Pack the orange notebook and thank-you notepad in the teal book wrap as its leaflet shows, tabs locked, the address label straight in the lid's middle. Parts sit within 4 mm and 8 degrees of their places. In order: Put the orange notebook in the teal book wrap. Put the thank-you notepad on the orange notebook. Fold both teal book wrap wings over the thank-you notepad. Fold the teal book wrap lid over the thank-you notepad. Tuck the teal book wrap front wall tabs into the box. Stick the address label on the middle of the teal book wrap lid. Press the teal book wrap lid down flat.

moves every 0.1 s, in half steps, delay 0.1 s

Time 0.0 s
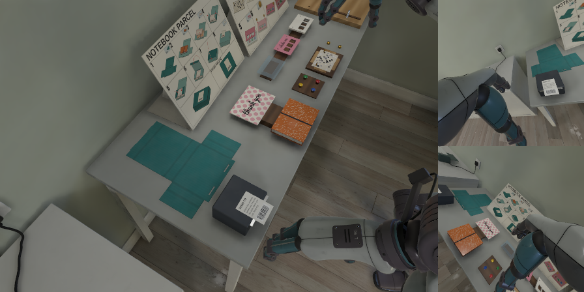C557 R599631447500600500401500511119t521486652i530630654m506630655e690645511 L549641286499600500599501488119t521513652i530370654m506370654e617672218

hold
B500501499
B502504498
B504508496
B506512493
B507515491
B509519489
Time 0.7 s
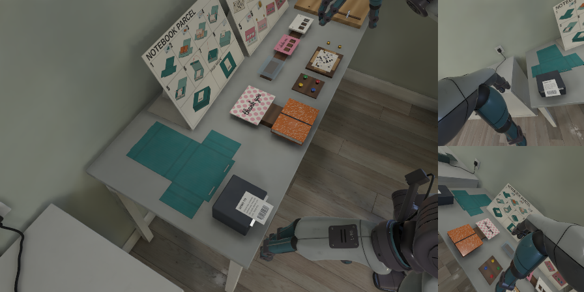C557 R599631447500600500401500512119t521486652i530630654m506630655e690645508 L547641286499600500599501487119t521513652i530370654m506370654e614672217

B510522487
B512525484
B514528483
B515531482
B516533481
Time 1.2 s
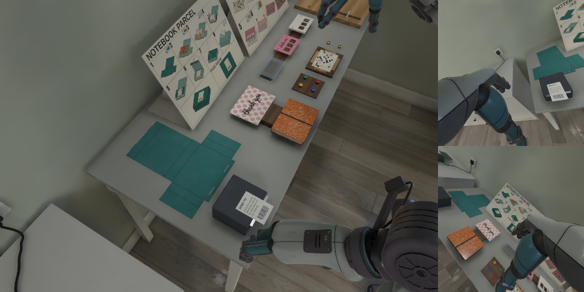C557 R598631442500600500402500517119t521486652i530630654m506630655e692645499 L537641284499600500598501482119t521513652i530370654m506370654e600672212

B517535479
B517536478
B518537478
B518538477
B519539477
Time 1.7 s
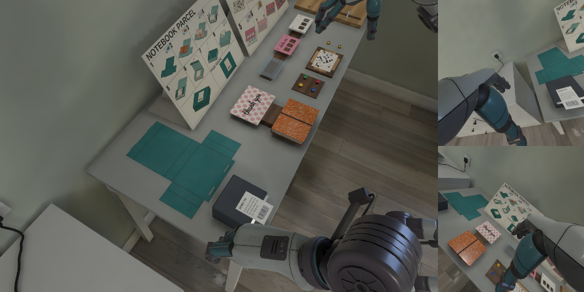C557 R594631434500600500403500525119t521486652i530630654m506630655e693645484 L521641282499600500597501474119t521513652i530370654m506370654e579672205

B519539477
B518538478
B518537478
B517536478
B517534479
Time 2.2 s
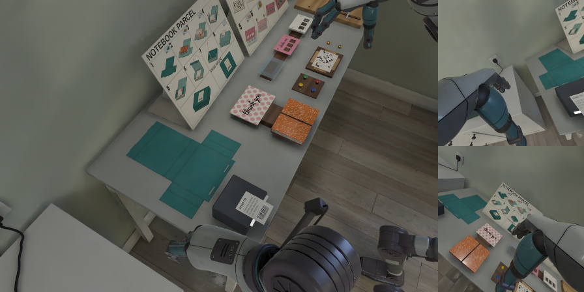C557 R590631427500600500406500533119t521486652i530630654m506630655e692645468 L504641282499600501594501466119t521513652i530370654m506370654e555672200

B516532481
B515530482
B513528483
B511525485
B510521488
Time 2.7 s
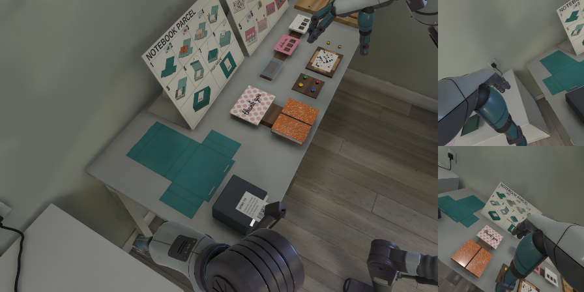C557 R586631421500600500408500540119t521486652i530630654m506630655e691645455 L490642283499600501591501459119t521513652i530370654m506370654e535672198

B509518490
B507515491
B505511493
B503507496
hold
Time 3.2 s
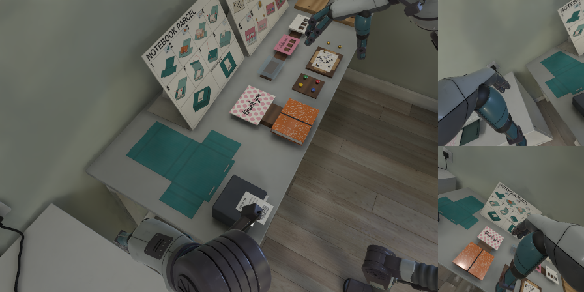C557 R583631418500600500410500544119t521486652i530630654m506630655e690645448 L482642283500600501590501456119t521513652i530370654m506370654e524672197

hold
hold
hold
hold
hold
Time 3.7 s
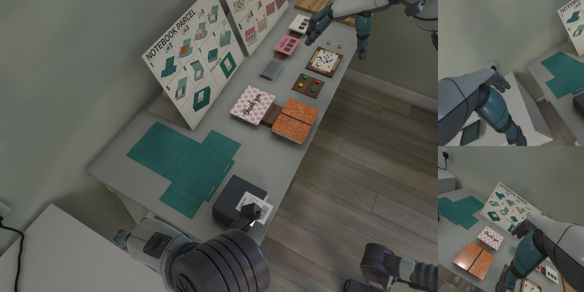C557 R584631418500600500410500544119t521486652i530630654m506630655e690645447 L482641283499600501590501456119t521513652i530370654m506370654e523672196

hold
R499502496498500500500
R497504490494500501500
R492506487488500502500e504500499
R489508481484500502500e506496499
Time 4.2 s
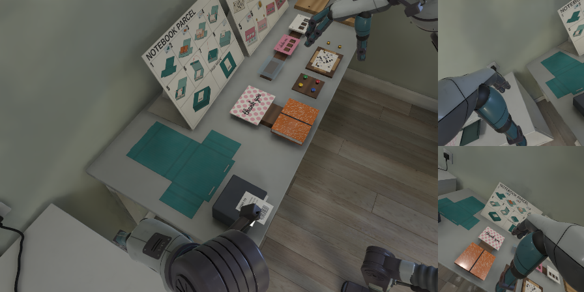C557 R583631417500600499410501544119t521486652i530630654m506630655e690645447 L482641283499600501590501456119t521513652i530370654m506370654e523672196

R490510475482500503500e506500499
R488512471478500503500e508504499
R487512465472502504500e512504498
R486510460466504503500e512502498
R486510456462504501500e512502498
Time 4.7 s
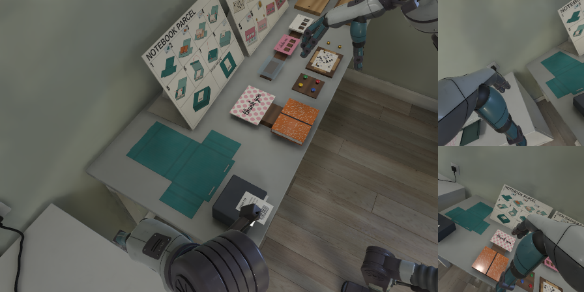C557 R580634409497598479410507543119t521486652i530630654m506630655e691645447 L482641283499600501590501456119t521513652i530370654m506370654e523672196

R485508452458504502500e516504498
R485504450454506501500e516502498
R484498448449508497500e518502499
R484492446443512496500e516502498
R484486446439514495500e520504497
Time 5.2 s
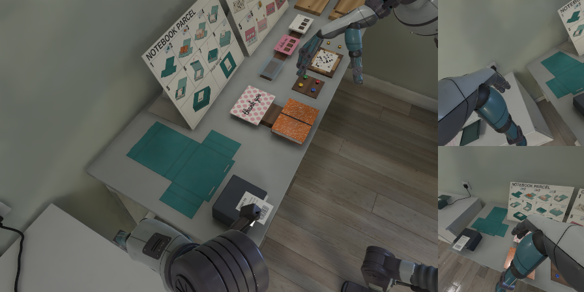C557 R576635394496582443412524542119t521486652i530630654m506630655e694646447 L482641283499600501590501456119t521513652i530370654m506370654e523672196

R485478452434516491500e522502497
R482470458430518488500e522500497
R479464465425522484500e520502495
R476458475423524481500e520502495
R472454488418526477500e521500495
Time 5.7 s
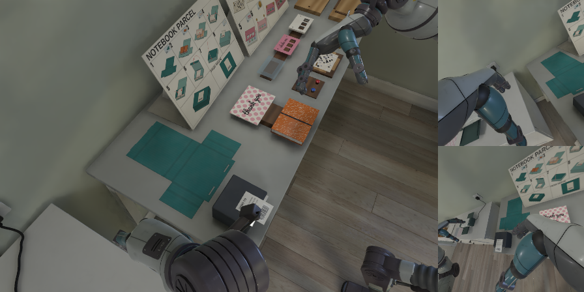C557 R572627381490541409421552532119t521486652i530630654m506630655e698647446 L482641283499600501590501456119t521513652i530370654m506370654e523672196

R468450503413526472500e524498497
R464452519411528468500e520496495
R459456536410530462500e520498495
R457462551407528459500e524494497
R454472559403528455500e522490497
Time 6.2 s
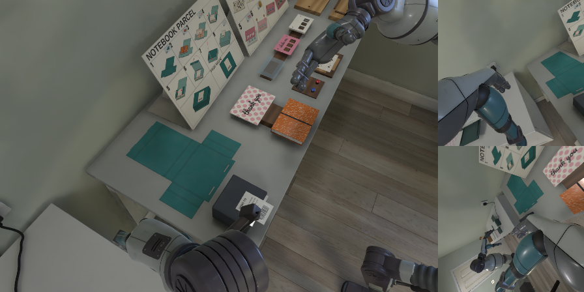C557 R561610382465466413446583489119t521486652i530630654m506630654e703647445 L482641283499600501590501456119t521513652i530370654m506370654e523672196

R452484563400526450500e520492497
R456496559402520447500e514490498
R462510548405516445500e510488499
R468518533407510445500e510484501
R474524518411506446500e506484501
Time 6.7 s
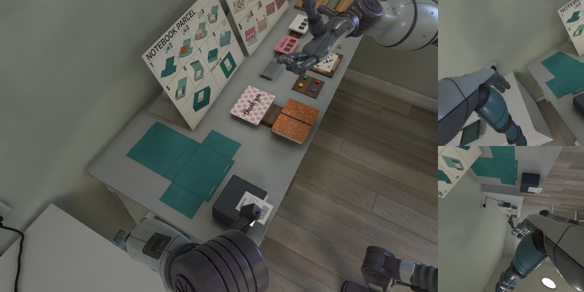C557 R547605400426438473475563426119t521486652i530630654m506630654e706644444 L482641283499600501590501456119t521513652i530370654m506370654e523672196

R480530505414504448500e502484500
R486534498416502449500e502484500
R489538492418500449500e502480502
R491542491418502449500e502480502
R493546493418508449500
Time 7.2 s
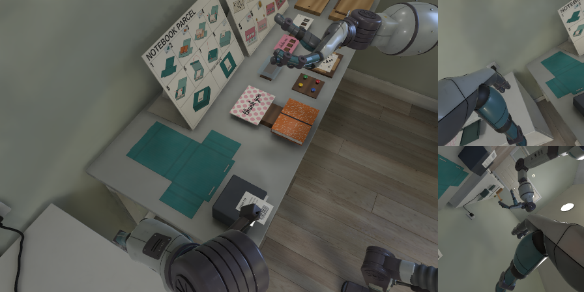C557 R541616403403478513488496401119t521486652i530630654m506630654e707640444 L482641283499600501590501456119t521513652i530370654m506370654e523672196

R496554501418514449500
R499560510418520449500
R503562520426526452500
R508564525439530456500e506484499
R510564529448532459500
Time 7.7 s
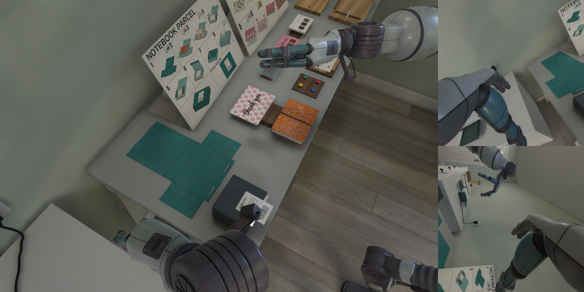C557 R540631404408533521463443427119t521486652i530630654m506630654e708637444 L482641283499600501590501456119t521513652i530370654m506370654e523672196

R517558532456534462500
R522560529460534463500
R528558526465534467500
R532556524469534468500e502492500
R535554521473532467500e500490500
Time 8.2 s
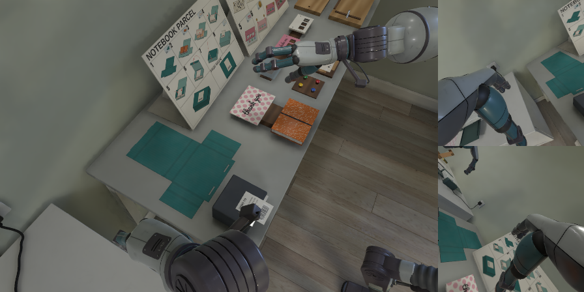C557 R546652413437575521422442477119t521486652i530630654m506630654e710635444 L482641283499600501590501456119t521513652i530370654m506370654e523672196

R539550517475530469500e500490500
R542550512476530471500
R542544512478530473500
R542540508480528475500
R541536504482526476500
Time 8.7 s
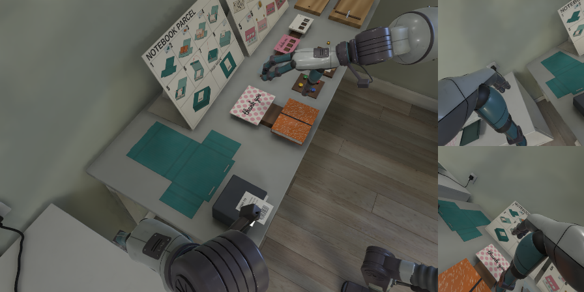C557 R558666417466593514408464514119t521486652i530630654m506630654e711633444 L482641283499600501590501456119t521513652i530370654m506370654e523672196

R541532504487522478500
R539528503489520477500
R536524501489520479500
R532520499492518483500
R530516500492514485500
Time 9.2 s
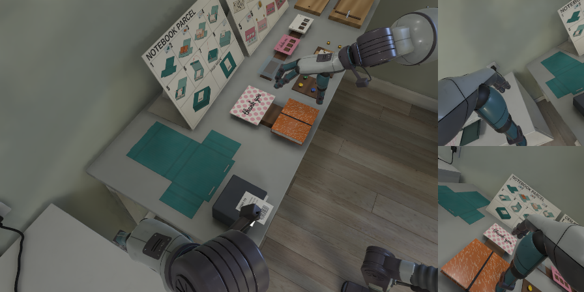C557 R570675417487599505408486538119t521486652i530630654m506630654e711633444 L482641283499600501590501456119t521513652i530370654m506370654e523672196

R526514500494512487500
R522512501496510488500
R516508500497508492500
R512506500497506494500e498492500
R508504499497504496500
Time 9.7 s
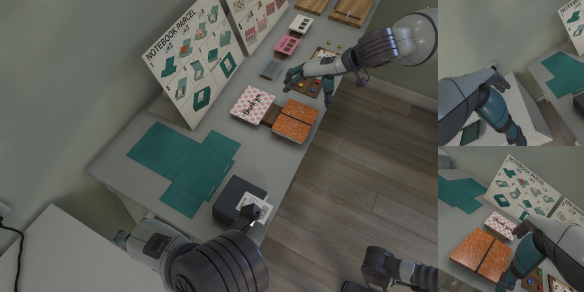C557 R578679417498600501412498548119t521486652i530630654m506630654e711633444 L482641283499600501590501456119t521513652i530370654m506370654e523672196

R502500500500502498500
hold
hold
hold
hold
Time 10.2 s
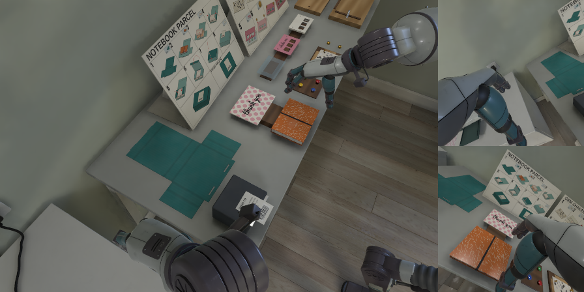C557 R579679417500600500413500550119t521486652i530630654m506630654e711632444 L482641283499600501590501456119t521513652i530370654m506370654e524672196

L501502504500502500500
L501510518498512500500
L499524538494526501500e496496503
L501542563490540503500e496492501
L503556580489552506500e495490505
L509570592491562505500e495492509
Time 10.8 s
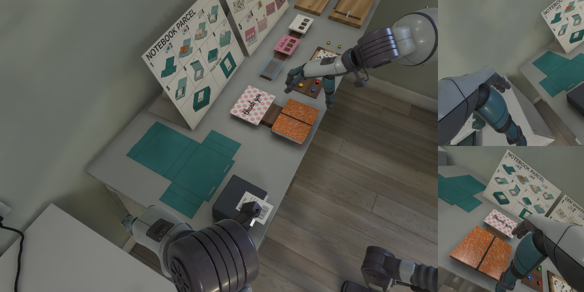C557 R579679417500600500413500550119t521486652i530630654m506630654e711632444 L482646291498600496580499440119t521514652i530370654m506370654e523671197

L514582597493566505500e497496505
L516594599495568505500e497496505
L520598594499566506500e498496500
L522594584503562506500e498496500
L520588570507552503500e500496498
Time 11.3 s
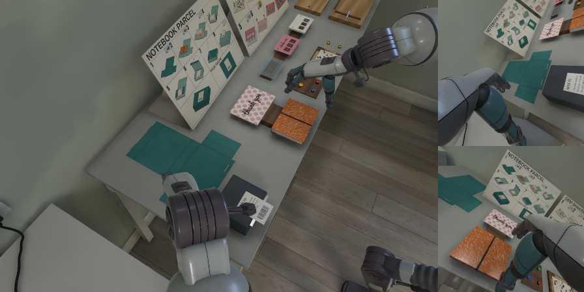C557 R579679417500600500413500550119t521486652i530630654m506630654e711632444 L486668317488599491532495406119t521514652i530370654m506370654e521669200

L516576554507542503500e500498498
L514560538507532503500e501498496
L510542525506522501500e501500496
L504520512504510501500e501500496
L501508504
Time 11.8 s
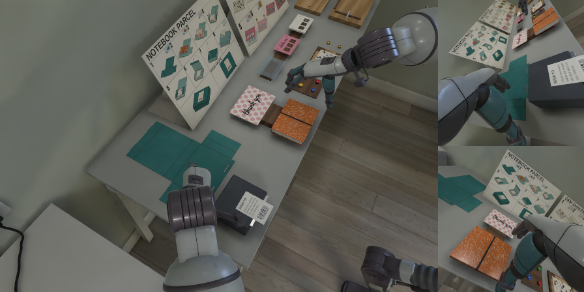C557 R579679417500600500413500550119t521486652i530630654m506630654e711632444 L490686330483599499497499400119t521514652i530370654m506370654e520667201

L500502500502500500500
hold
L500500500
Lt504498501i500498499
Lt538475503i501488495m500491499
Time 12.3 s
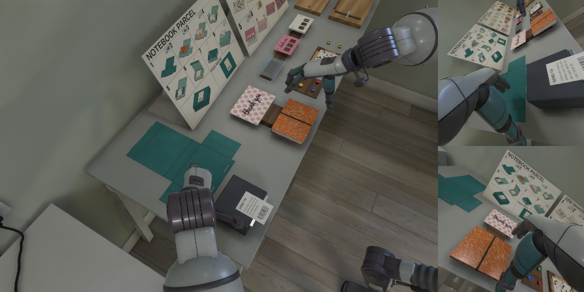C557 R579679417500600500413500550119t521486652i530630654m506630654e711632444 L490687331483598501496500400119t521514652i530370654m506370654e521668200

Lt568438489i504470484m500478495
Lt566406464i506463475m500461487
Lt522396444i506467473m501455476
Lt492412448i504482483m501474484
Lt472445464m500487489
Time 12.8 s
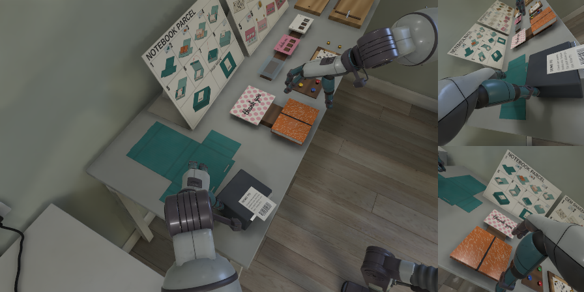C557 R578679417500600500413500550119t521486652i530630654m506630654e711632444 L489688330482598501495500400077t598426627i536330628m506327640e521668200

Lt480480488i501497496m500493493
Lt489494498i500497496m500494494
R490510485 L484512502t497499500
R470530458500498500500 L457530512t500500501i500498497
R460548445 L444552516500498500500t501500499
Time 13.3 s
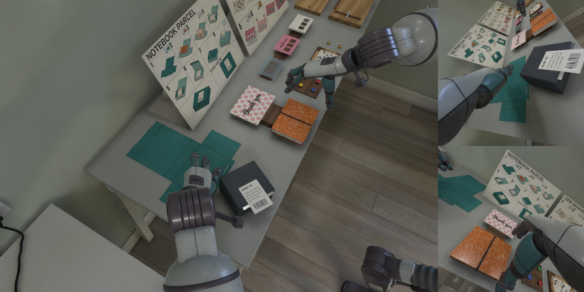C557 R578680416500600500413500550119t521486652i530630654m506630654e710632444 L489688331483598501496500400035t572372592i537323620m506311626e521668201

R465556454 L454572515
R480554473 L475576508t501500499i500498498
R494550487 L492566501t498499500i500497497
R501538496t500503501i500497501m500497500 L500554500e509518493
R500520500t500506501i500494501m500493500e504496501 L502546500i501498497
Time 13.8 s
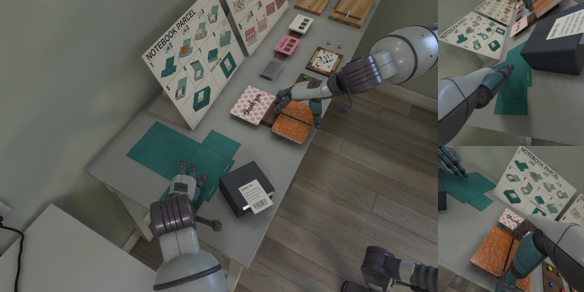C557 R571694406500600500413500549119t521486652i530630654m506630654e698639447 L480705334483599500497500400035t574372592i537323620m506311626e522675205

Rt500509501i500491501m500491500 L492532501500502500500
Rt500503501i500499501m500501500 L475518506500506500500i500500499
Rt500509503i500496502m500500501 L461514512498510500500
Rt500521504i500489503m500496501 L454510517494510501500
Rt500530504i499482504m500491501 L462494514494506499500i500500499m499502503
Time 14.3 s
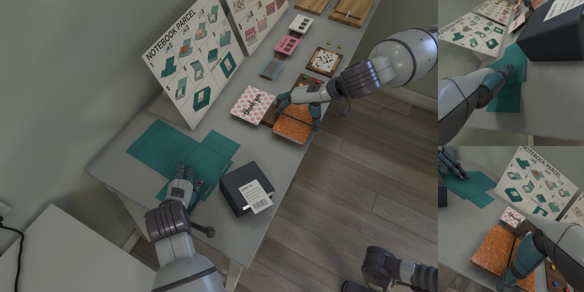C557 R571696406500600500413500549113t522492653i530625655m506625655e698639447 L477711335483598504493503400036t573372592i538322619m507309624e523677206

Ri499482503 L479462505i500501500
Ri499481503m500492500 L495434505494502501500i500499498
Rt501528503 L509416509494506499500i500496495m500500499
Rt502528503 L523424517493514495500i500496495e480460529
L536440529493524491500i500496495m500499499e480464541
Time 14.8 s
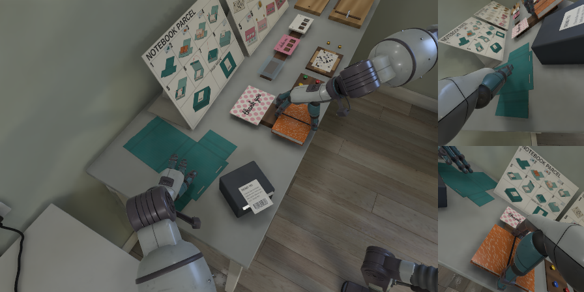C557 R571696406500600500413500549108t521495654i530623655m506623655e698639447 L472699338484599503486500401034t573372592i537325622m506311627e519671212

L548456538492530487500
L554466541492532485500
L554472541492532485500i501497496
L554474541492534485500
L552476541494534485500
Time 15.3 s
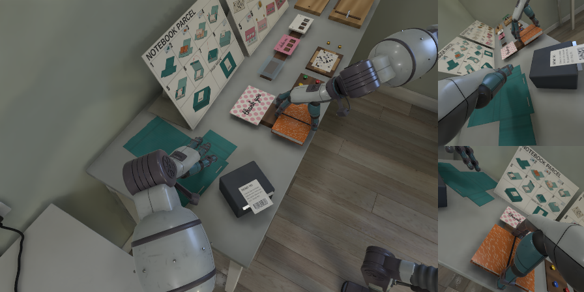C557 R571696406500600500413500549108t521495654i530623655m506623655e698639447 L485687347494600499460497408035t573372592i537322620m506310626e515665226

L552474541494532485500
L554476541492532485500
L554474541492534487500e499476575
L554476541492534487500e501474577
L554474539492532485500
